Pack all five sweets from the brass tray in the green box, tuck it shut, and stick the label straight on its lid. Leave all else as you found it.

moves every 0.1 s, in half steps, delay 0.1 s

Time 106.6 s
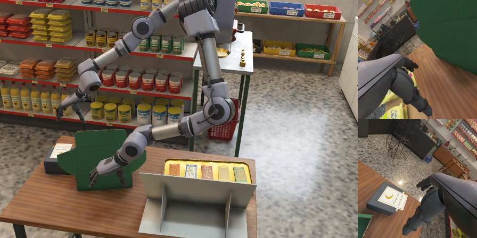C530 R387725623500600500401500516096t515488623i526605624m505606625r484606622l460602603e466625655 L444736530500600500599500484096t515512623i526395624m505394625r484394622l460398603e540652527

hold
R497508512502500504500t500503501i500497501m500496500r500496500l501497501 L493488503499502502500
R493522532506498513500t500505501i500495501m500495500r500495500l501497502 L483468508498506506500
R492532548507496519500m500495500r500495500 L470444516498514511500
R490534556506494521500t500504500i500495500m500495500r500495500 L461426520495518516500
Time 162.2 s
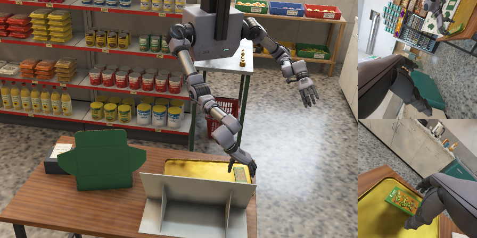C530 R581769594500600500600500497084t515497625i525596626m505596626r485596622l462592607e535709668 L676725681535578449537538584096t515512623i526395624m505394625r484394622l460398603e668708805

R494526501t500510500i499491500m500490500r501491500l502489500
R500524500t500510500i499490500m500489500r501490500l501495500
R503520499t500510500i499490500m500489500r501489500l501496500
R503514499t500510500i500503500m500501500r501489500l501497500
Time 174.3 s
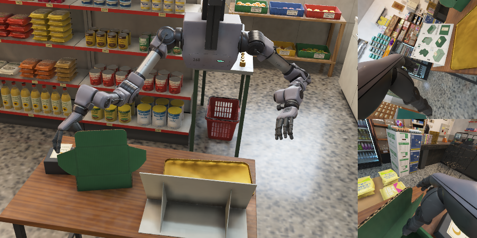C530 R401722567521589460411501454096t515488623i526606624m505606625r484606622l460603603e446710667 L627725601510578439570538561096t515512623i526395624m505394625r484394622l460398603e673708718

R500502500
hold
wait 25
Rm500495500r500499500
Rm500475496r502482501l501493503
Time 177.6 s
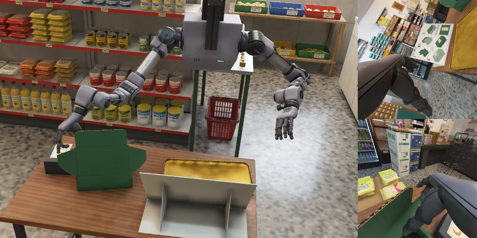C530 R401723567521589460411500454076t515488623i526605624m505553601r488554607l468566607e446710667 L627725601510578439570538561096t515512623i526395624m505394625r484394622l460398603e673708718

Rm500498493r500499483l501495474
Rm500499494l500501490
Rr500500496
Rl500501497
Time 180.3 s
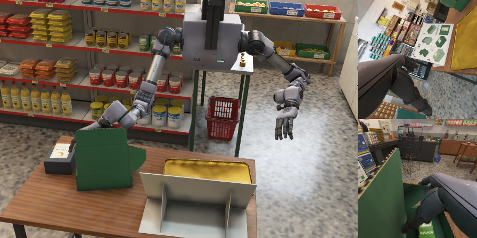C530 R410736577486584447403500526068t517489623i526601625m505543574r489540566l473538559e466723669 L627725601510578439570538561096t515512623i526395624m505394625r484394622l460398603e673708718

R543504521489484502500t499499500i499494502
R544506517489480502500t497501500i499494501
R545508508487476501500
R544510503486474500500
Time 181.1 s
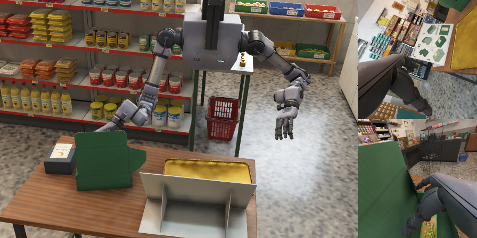C530 R428739580505572431400500492067t515488623i525596627m505543574r489540566l473538559e469735688 L627725601510578439570538561096t515512623i526395624m505394625r484394622l460398603e673708718

R517510475496470499500
R513510480498476499500
hold
R502500497500496500500
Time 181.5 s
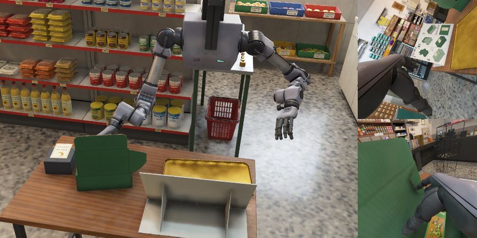C530 R432740575519570432404499473066t515488623i525595627m505543574r489540566l473538559e466735690 L627725601510578439570538561096t515512623i526395624m505394625r484394622l460398603e673708718

R501500498
hold
Ri500499500
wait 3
Ri501510498
Rm500501508r500499503
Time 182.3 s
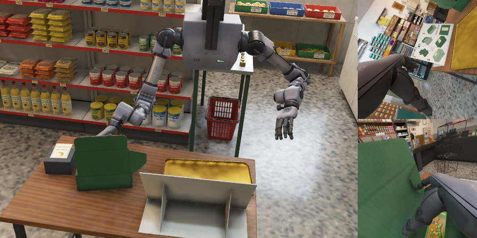C530 R432740575519570432404499473066t515488623i525595627m505543574r489540566l473538559e466735690 L627725601510578439570538561096t515512623i526395624m505394625r484394622l460398603e673708718

Ri501508498m500510530r500500521l501498510
Rm500538546r499517545l499506534
Rm500559538r497550550l494535547
Rm500543519r495562531l488561531
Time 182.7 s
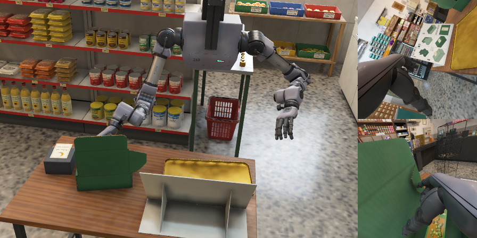C530 R432740575519570432404499473083t515488623i526605625m505567617r489548604l473538586e466735690 L627725601510578439570538561096t515512623i526395624m505394625r484394622l460398603e673708718

Rm500523502r496546508
Rm500510499l494527495
Ri500501499r499507498l498511496
Rm500504500
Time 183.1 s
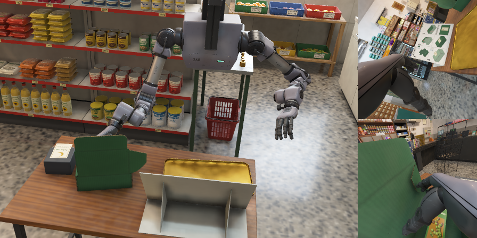C530 R432740575519570432404499473096t515488623i526605625m505604625r484604622l461597605e466735690 L627725601510578439570538561096t515512623i526395624m505394625r484394622l460398603e673708718

Ri500502499l499503498
hold
Ri500504498
Rl500501500
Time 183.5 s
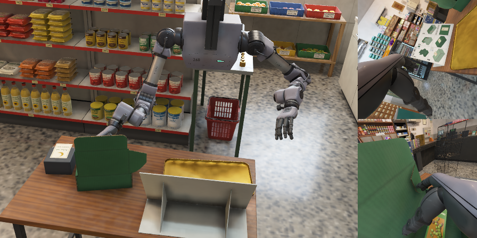C530 R432740575519570432404499473096t515488623i526603625m505607625r484606622l460602603e466735690 L627725601510578439570538561096t515512623i526395624m505394625r484394622l460398603e673708718

Ri501505498
hold
Ri501505498
hold
R500498500i501505498
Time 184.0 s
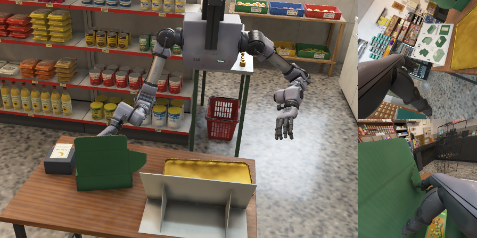C530 R432740575519570432404499473096t515488623i526605625m505607625r484606622l460602603e466735690 L627725601510578439570538561096t515512623i526395624m505394625r484394622l460398603e673708718

R497486512
R492472526
R487460537
R489456538503500499500
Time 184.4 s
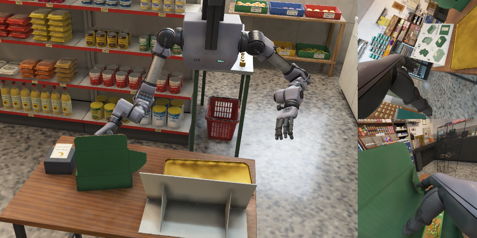C530 R431737579519570432404499473096t515488623i526607624m505607625r484606622l460602603e464735692 L627725601510578439570538561096t515512623i526395624m505394625r484394622l460398603e673708718

R498458528511508498500
R512462515519520496500i500502499
R536456500526530493500
R560450492530536491500i500501499
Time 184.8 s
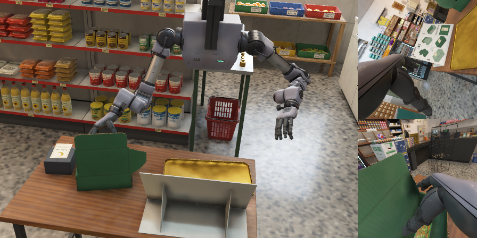C530 R431728584514576437402503482096t515488623i526606624m505607625r484606621l460602603e462734691 L627725601510578439570538561096t515512623i526395624m505394625r484394622l460398603e673708718

R580448481529538493500i500501500
R591454471529538495500i500501500
R592474462529540500500
R584496457529540503500
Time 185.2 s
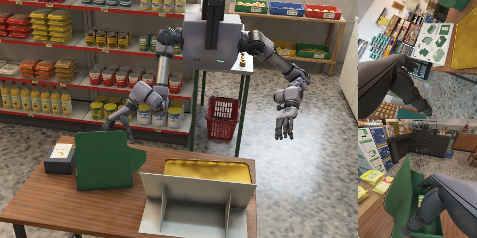C530 R447719581503587451401509510096t515488623i526606624m505607625r484606621l460602603e485727667 L627725601511578439570538561096t515512623i526395624m505394625r484394622l460398603e672708718

R570514463523534508500
R554520473515524510500
R532516488507514507500
hold
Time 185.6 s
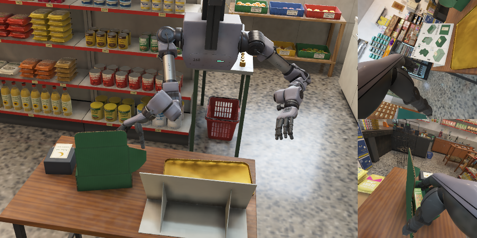C530 R459722575488593465406501533096t515488623i526605625m505607625r484606621l460602603e501715655 L627725601510578439570538561096t515512623i526395624m505394625r484394622l460398603e673708718

R501500498
hold
hold
hold
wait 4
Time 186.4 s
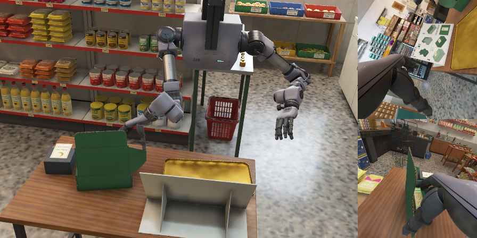C530 R460722574488593465406500534096t515488623i526605625m505607625r484606621l460602603e502714654 L627725601510578439570538561096t515512623i526395624m505394625r484394622l460398603e673708718

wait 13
R498522492504502501500
R498540484508504503500
R497544486506502502500
R496538492502496501500
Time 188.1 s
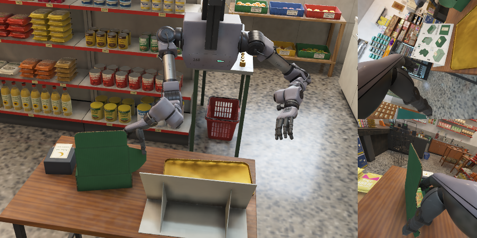C530 R459728572486594469406498535096t515488623i526605625m505607625r484606621l460602603e501713654 L627725601510578439570538561096t515512623i526395624m505394625r484394622l460398603e673708718

R494532498500484500500
R494524501501472498500
R496514507499464497500
R495508511499462497500
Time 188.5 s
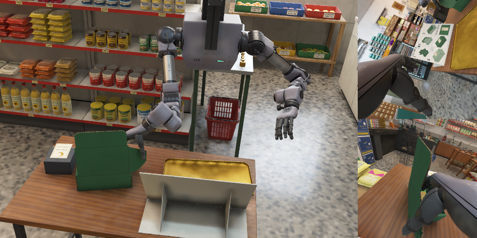C530 R459734572491594468402499522096t515488623i526605625m505607625r484606621l460602603e500717657 L627725601510578439570538561096t515512623i526395624m505394625r484394622l460398603e673708718

R493504517500462500500
R491502518501462498500
R489502517501462498500
R483502518499460497500
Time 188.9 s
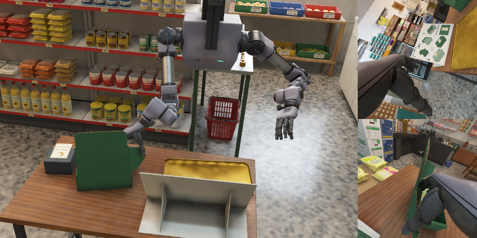C530 R457734575502594467400500495096t517487623i526605625m505607625r484606621l460602603e498724664 L627725601510578439570538561096t515512623i526395624m505394625r484394622l460398603e673708718

R480502516497462498500t497501500
R474502514492462497500i500502499
R468500515489468495500i500503499
R460500517487476494500t497501500i500505498
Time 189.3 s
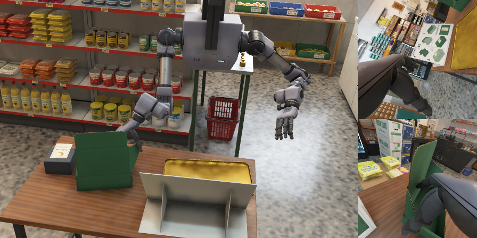C530 R454734579512593465405501469096t516487623i526602626m505607625r484606621l460602603e491729671 L627725601510578439570538561096t515512623i526395624m505394625r484394622l460398603e673708718

R453500517483486493500
R450502515480494494500t498502500i500505498
R448502514480504494500i500504499
R448502509481514492500i500502499
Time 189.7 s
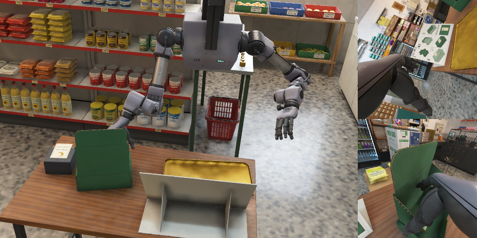C530 R445734581519588456408500461096t514488622i526605625m505607625r484606621l460602603e477734680 L627725601510578439570539561096t515512623i526395624m505394625r484394622l460398603e673708718

R450504503478520493500t499502500
R452510497476522493500t500503500i500499500
R456514487474522492500t500504501
R459514478476524493500t501503501
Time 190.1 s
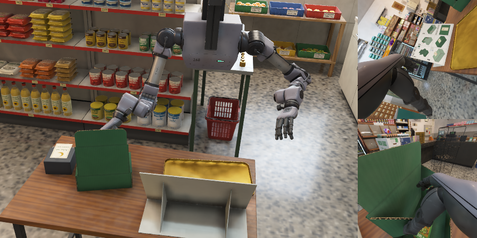C530 R435735581516578440403500474096t514489622i526606624m505607625r484606621l460602603e468735688 L627725601510578439570538561096t515512623i526395624m505394625r484394622l460398603e673708718

R468514469482530498500
R477514466488532499500
R490512467494528501500
R495508475497522501500
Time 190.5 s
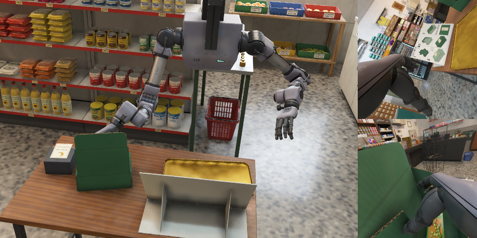C530 R428738575505571429400500494096t514490623i526605624m505607625r484606621l460602603e470734685 L627725601510578439570538561096t515512623i526395624m505394625r484394622l460398603e673708718

R497504486500514500500t502502500
hold
hold
hold
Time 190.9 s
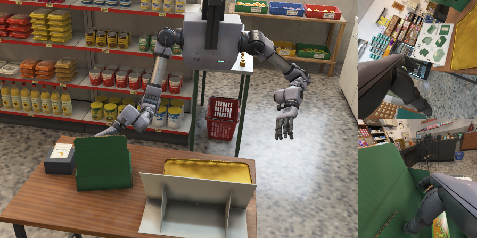C530 R428739572499571429400500502096t515491623i526605624m505607625r484606621l460602603e473733680 L627725601510578439570538561096t515512623i526395624m505394625r484394622l460398603e673708718

R501500498
hold
hold
hold
Rt502500500
hold
hold
Rt502500501
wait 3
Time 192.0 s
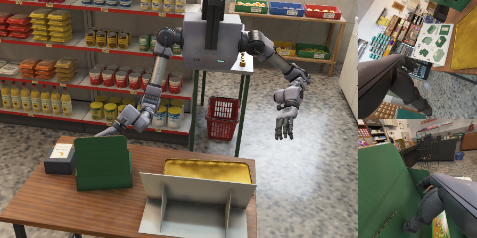C530 R428739572499571429400500502096t516492623i526605624m505607625r484606621l460602603e473733680 L627725601510578439570538561096t515512623i526395624m505394625r484394622l460398603e673708718

Rt502500500
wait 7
Rt501500500
hold
R501496503t500508502i499493501m500497500r500497500l500498501
R501482517t499510501i499490501m500494500r501494500l501496502
R501468532t499512501i499489501m500491500r501491500l501494503
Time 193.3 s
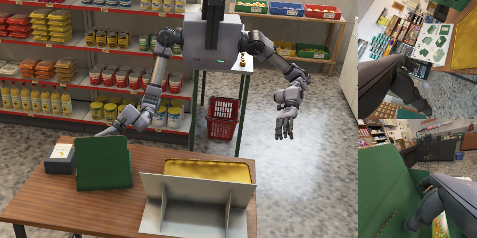C530 R428738573499571429400500502092t515495624i525601625m505605625r484604622l461601604e473733681 L627725601510578439570538561096t515512623i526395624m505394625r484394622l460398603e673708718

R501456539t500512500i499490500m500490500r501490500l501493503
R502452537503500502500t501511500i499490500m500490500r501490500
R507450526512492510500t501511500i499489500m500490500r501490500l501494502
R512450515523482520500t500504500i499494500m500490500r501490500l501493502
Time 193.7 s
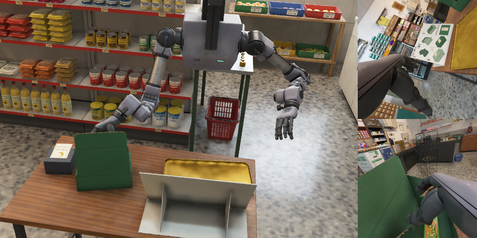C530 R428729580498572430400498501064t515510625i524587625m505592625r485591621l462593607e471734684 L627725601510578439570538561096t515512623i526395624m505394625r484394622l460398603e673708718

R516444505530472527500t500503500i499495500m500489500r501490500l502491502
R516438501531468530500t500502500m500499500r500495500l502491501
R517438499531466530500t501516498i499491500m500499500r500496500l502492500
R517440499531466530500t500500499i500498500m500497500l500498500
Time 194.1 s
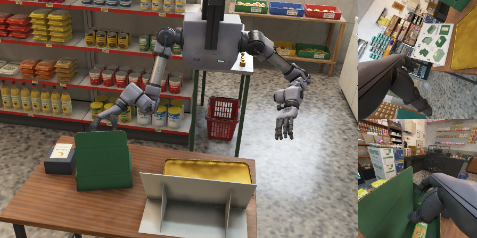C530 R431717582495584446404481479051t515515625i523580625m505583625r486581622l465582609e472731679 L627725601510578439570538561096t515512623i526395624m505394625r484394622l460398603e673708718

R517446497528464530500t500505499i500496500l500499500
R517448492525462531500t499493501i500502500m500496500l500499500
R517456492525462531500
R515462491525462531500
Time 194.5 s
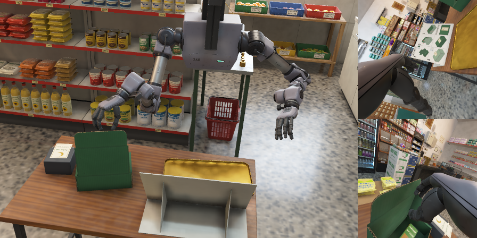C530 R435706582488591461419468451045t515518624i523577625m505579625r486579622l465579609e473727671 L627725601510578439570538561096t515512623i526395624m505394625r484394622l460398603e673708718

R515466491525462531500i500501500
R515472488524462533500
R515478488524462533500
R514484486522462532500
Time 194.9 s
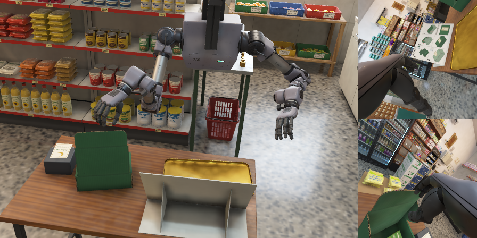C530 R437700580475593473444463425048t515515625i523578625m505578625r486579622l465579609e475724666 L627725601510578439570538561096t515512623i526395624m505394625r484394622l460398603e673708718

R513488484521464533500
R514492483520462535500
R515498481520462535500
R515502481519464537500
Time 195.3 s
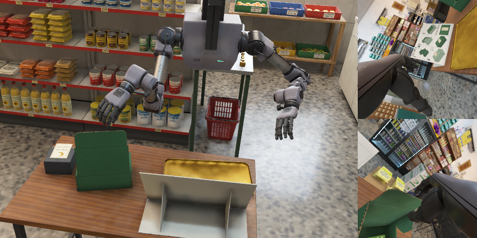C530 R440697577460589478475466409048t515515625i523578625m505578625r486579622l465579609e478721662 L627725601510578439570538561096t515512623i526395624m505394625r484394622l460398603e673708718

R513506480518466538500
R512510482515468536500
R510512485512472529500
R508510488509480523500
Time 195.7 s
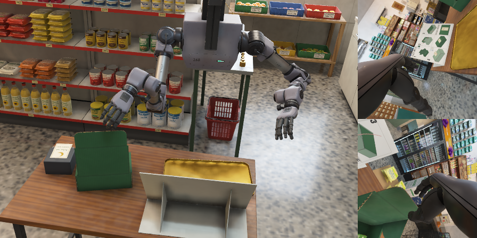C530 R442698573443579477506476403048t515515625i523578625m505578625r486579622l465579609e481721661 L627725601510578439570538561096t515512623i526395624m505394625r484394622l460398603e673708718

R503504492504488512500
hold
R500500500
hold
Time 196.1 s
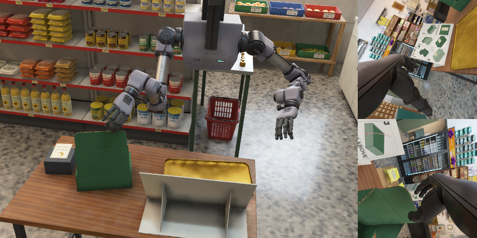C530 R442699572439575474515479403048t515515625i523578625m505578625r486579622l465579609e482722662 L627725601510578439570538561096t515512623i526395624m505394625r484394622l460398603e673708718

hold
R498502499t500501500l500499500
R491508496t500504500i500496500m500496500r500496500l501496500
R484516492t500505500i500495500m500495500r500495500l501494500
R482522488t500505500i500495500m500495500r500495500l501495500
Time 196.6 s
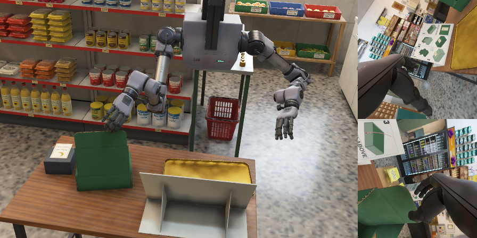C530 R441700571439575474515479403043t515518625i523576625m505576625r487577622l466576609e482722662 L627725601510578439570538561096t515512623i526395624m505394625r484394622l460398603e673708718

R482524488500502500500t500505500i500495500m500495500r500495500l501495500
R483522489t500505500i500495500m500495500r500495500l501495500
R483520489t500505500i500495500m500495500r500495500l501495500
R488512492t500505500i500495500m500495500r500495500l501495500
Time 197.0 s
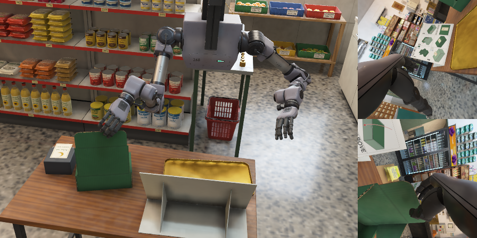C530 R437705569439575475514479403031t515524625i522569625m505569625r487570622l467569609e479722663 L627725601510578439570538561096t515512623i526395624m505394625r484394622l460398603e673708718

Rt500505500i500495500m500495500r500495500l501495500
Rt500505500i500495500m500495500r500495500l501495500
Rt500505500i500495500m500495500r500495500l501495500
Rt500506500i500495500m500495500r500495500l501496500
